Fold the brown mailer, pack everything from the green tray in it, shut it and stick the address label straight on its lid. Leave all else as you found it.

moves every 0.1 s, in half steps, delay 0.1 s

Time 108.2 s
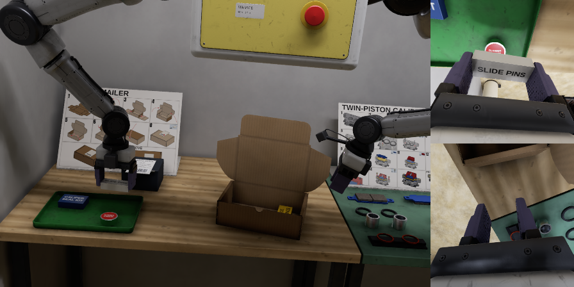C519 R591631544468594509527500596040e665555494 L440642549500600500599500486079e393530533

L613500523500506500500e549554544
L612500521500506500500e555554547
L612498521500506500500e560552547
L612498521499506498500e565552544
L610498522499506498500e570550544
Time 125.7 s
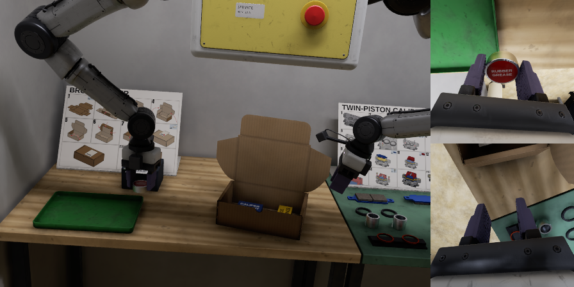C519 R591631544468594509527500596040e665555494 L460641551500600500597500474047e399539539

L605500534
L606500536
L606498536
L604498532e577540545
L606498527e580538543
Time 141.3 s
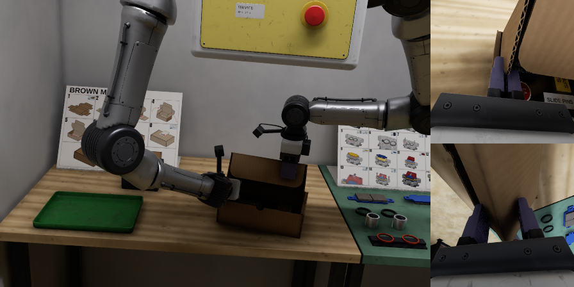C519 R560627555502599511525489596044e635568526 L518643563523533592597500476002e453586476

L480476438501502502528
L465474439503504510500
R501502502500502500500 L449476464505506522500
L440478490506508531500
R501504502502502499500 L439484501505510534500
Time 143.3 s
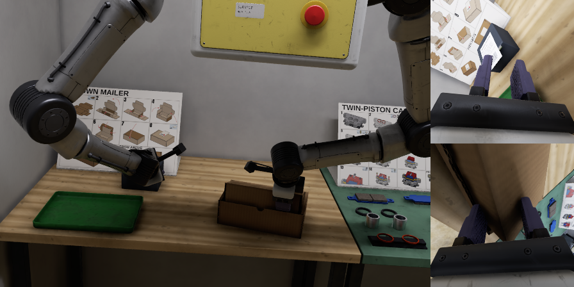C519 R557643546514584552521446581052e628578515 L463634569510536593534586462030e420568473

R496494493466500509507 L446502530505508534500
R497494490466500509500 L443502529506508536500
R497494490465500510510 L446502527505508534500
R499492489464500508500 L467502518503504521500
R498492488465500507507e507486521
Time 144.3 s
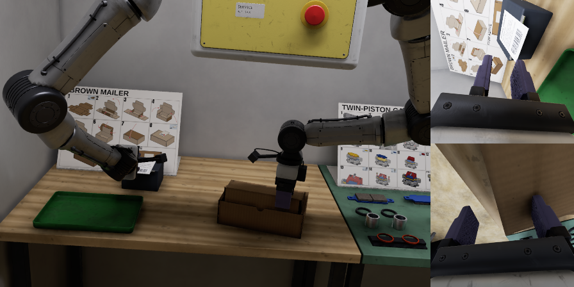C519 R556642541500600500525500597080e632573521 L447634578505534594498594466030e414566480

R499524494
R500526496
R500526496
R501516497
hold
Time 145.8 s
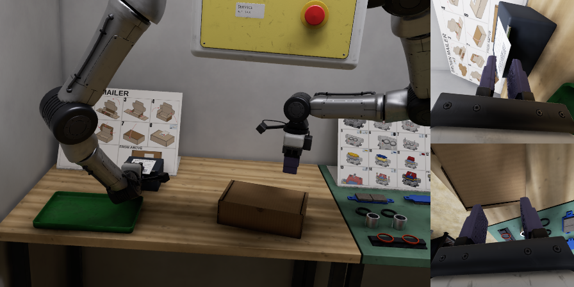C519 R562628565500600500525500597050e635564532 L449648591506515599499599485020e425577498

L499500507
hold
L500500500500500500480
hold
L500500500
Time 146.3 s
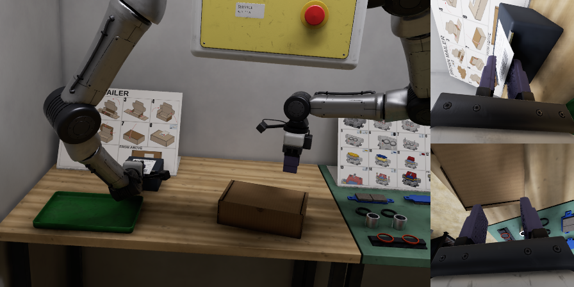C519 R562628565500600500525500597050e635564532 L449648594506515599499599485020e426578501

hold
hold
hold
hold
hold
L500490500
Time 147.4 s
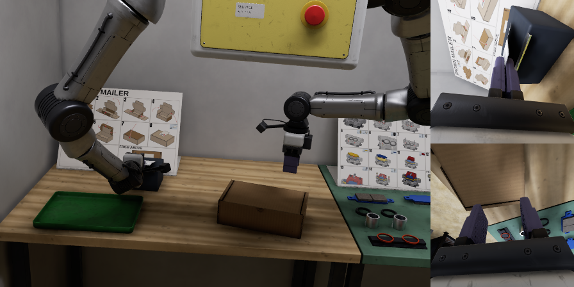C519 R562628565500600500525500597050e635564532 L449641593506516599499599484000e423576497

L553446451500506500500
L576476438500508500500e513500445
L590494431502510499500e523506451
L589498429502512499500e525506457
L587498430500512500500
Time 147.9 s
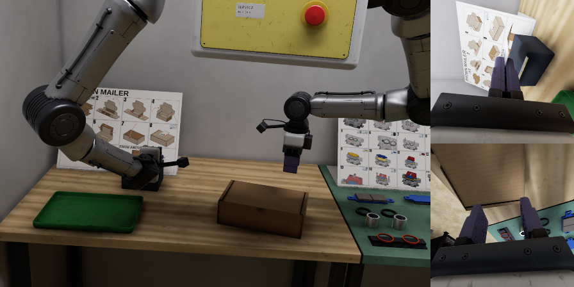C519 R562628565500600500525500597050e635564532 L467631578513516598498599484000e422573483

L587498430500510500500
L589498433500510500500
L592498439500510500500
L596500446502510499500
L600500455502508499500
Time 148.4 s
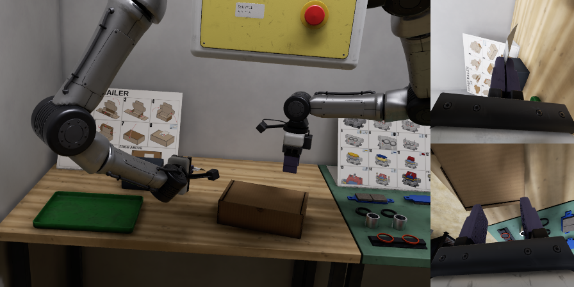C519 R562628565500600500525500597050e635564532 L490631561522516596496599484000e430575472

L604502466
L607502474500504500500
L608504485e582526487
L607504492
L611504494
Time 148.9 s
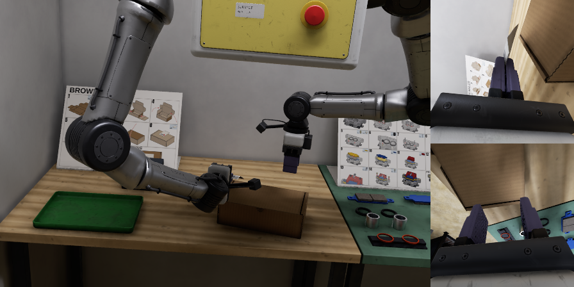C519 R562628565500600500525500597050e635564532 L519632553525515596496599485000e448581468

L609504495
L609504495
L602504495
L564502497
hold
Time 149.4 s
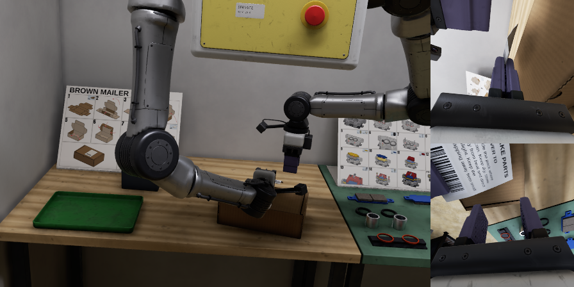C519 R562628565500600500525500597050e635564532 L547632552525515596496599485000e471586470

hold
hold
hold
hold
R480512509500502500460 L497522499
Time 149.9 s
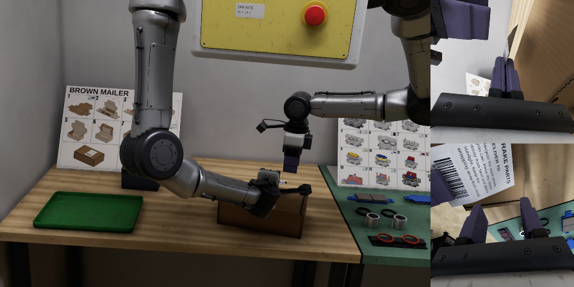C519 R562628565500600500525500597050e635564532 L548632552525515595496599485000e474587471

R460524519500502500460 L497542499500502500500
R452538521500502500460e447516520 L497540499
R461550517 L497528495
R479568507500500500460 L500524491
R492580502500500500461 L498524492
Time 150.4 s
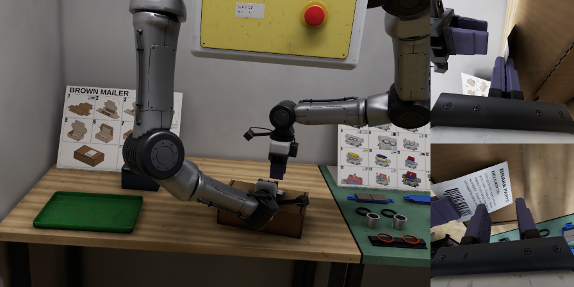C519 R553637569500600500527500596034e625568535 L547641551526515595496599485000e474588476

R500566500 L500522496
R500540500 L500522496
R500518500 L499514498
hold
hold
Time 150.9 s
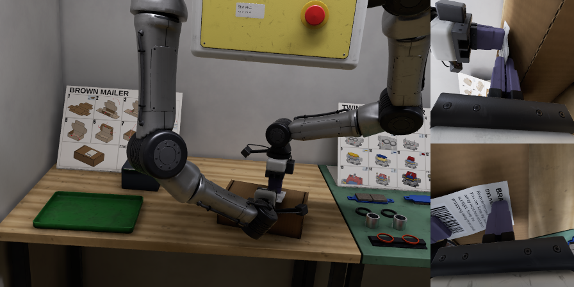C519 R553649570500600500527500596000e619572534 L547645550526515595496599485000e475589478

hold
hold
L500496500500500500510
L498494496500500500509
L493494479e494494476
L488496457
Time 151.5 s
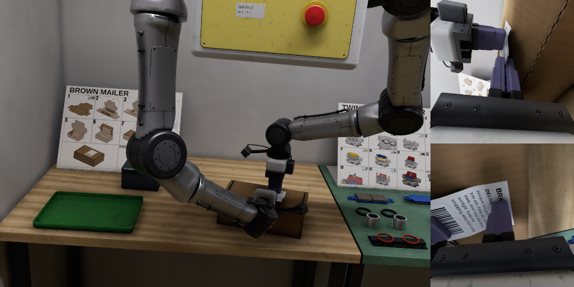C519 R553649570500600500527500596000e620572533 L547645550526515595496599485000e475589478

L485496440
R502502499500500500528 L483494439500500500531
R500486491 L476478435
R497470477 L466460430500500500540
R489472458 L443456445500500500540
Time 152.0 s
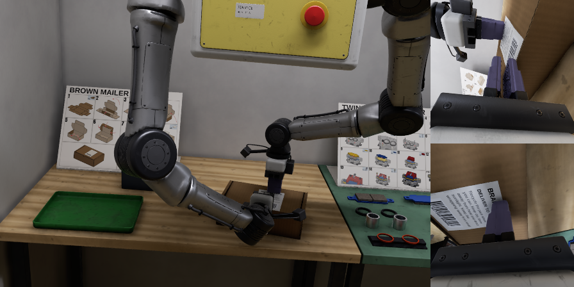C519 R553648568500600500527500596000e620572533 L542642536526516595496599485009e470586468

R484490445 L420458470500500500540
R482506446503500501500 L407462492500500500540
R486514453506500499500 L411466500502500499540e421466479
R495524473510500497500 L445478503503500501533e453478489
R497530490512500496500
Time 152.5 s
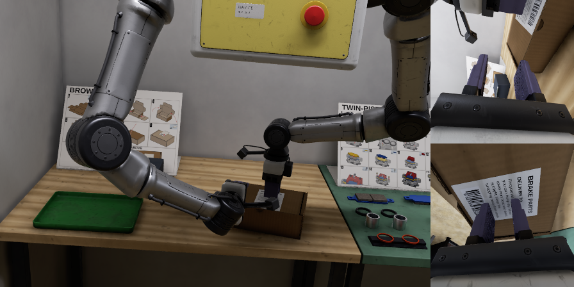C519 R549646556500600502527498596028e622574528 L522632528527516595496599484046e449577458

R500520500504500498500
R501508502494500501500
R501508502490500503500
R501506502490500503500
hold
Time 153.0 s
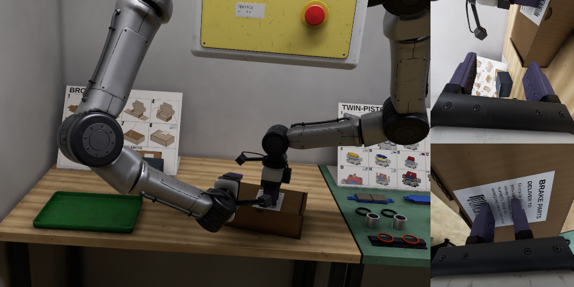C519 R549649555501600502527497596028e620575527 L520631529527515595495599485070e447576458

hold
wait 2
L498500501
L496500500
hold
hold
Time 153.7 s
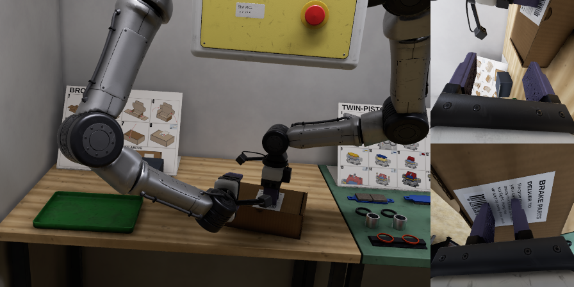C519 R549649555500600500527499596027e620575527 L520631529527515595495599485070e447576458

hold
R502468499e516488512
R506432499498500501540
R525414500498500501540
R544422497498500501540
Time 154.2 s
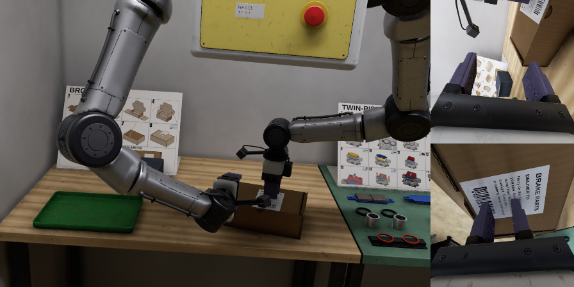C519 R549642555500600500527500596028e623573529 L520631529527515595495599485070e446576458

R558428494500500500540
R560436493500500500538
R540462494
R514488497
R500498500 L498500501
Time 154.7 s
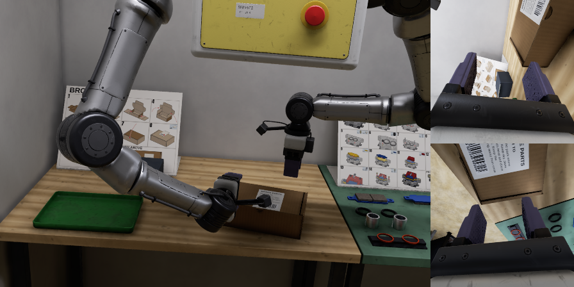C519 R562625553500600500527500596059e638566528 L520631529527515595495599485070e446576458

hold
hold
hold
hold
R475536504
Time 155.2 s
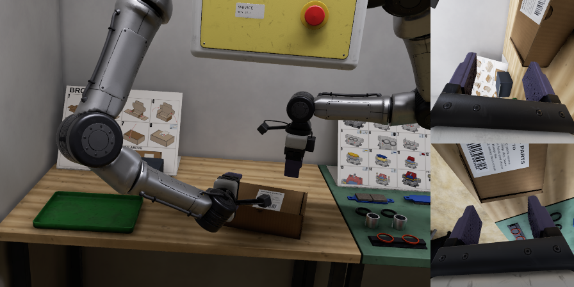C519 R562625553500600500527500596070e638566528 L520631529527515595495599485070e447576458

R450572509504498498500
R434588508
R441580509504498500500
R465562507504498500500
R486542503
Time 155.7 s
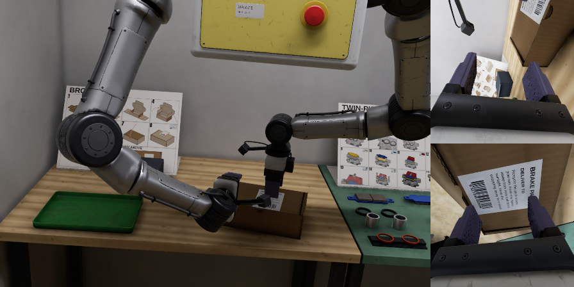C519 R549643555501600502525498597070e624573528 L520631529526515595495599485070e447576458

R496530500
R500524500
R500514500
hold
hold
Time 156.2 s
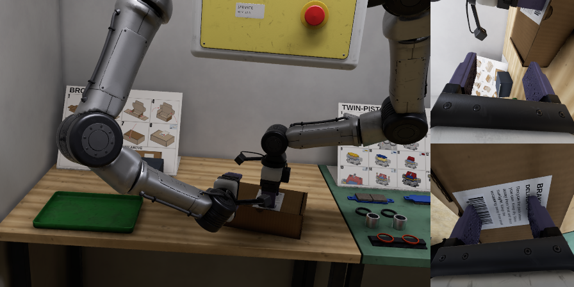C519 R548649556501600503525497597070e620575527 L520631529526515595495599485070e447576458

hold
R503460501e518484513
R511418499498500501520
R535406497
R556416490496500502500
R572424486496500500500
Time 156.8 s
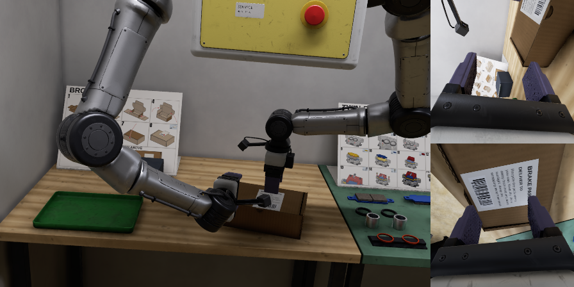C519 R551636555500600503525497597070e627571530 L520631529527515595495599485070e447576458

R571430489496500500500
R546456493
hold
hold
hold
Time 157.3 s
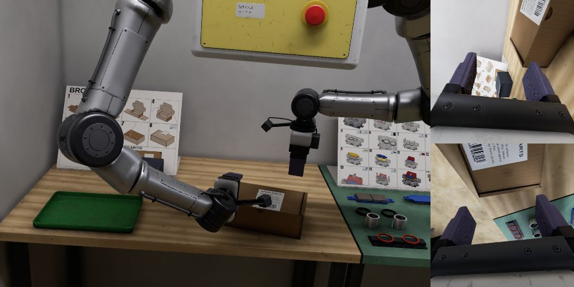C519 R564623553500600500525500597090e641564527 L520631529527515595495599485070e447576458

hold
hold
hold
hold
hold
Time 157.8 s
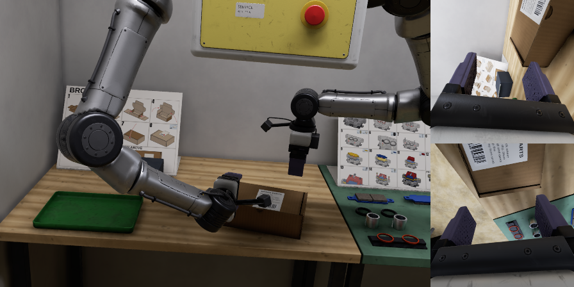C519 R564623553500600500525500597090e641564527 L520631529527515595495599485070e447576458

hold
hold
hold
hold
hold
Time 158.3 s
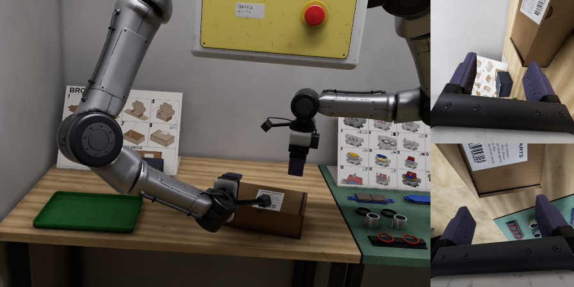C519 R564623553500600500525500597090e641564527 L520631529527515595495599485070e447576458

done
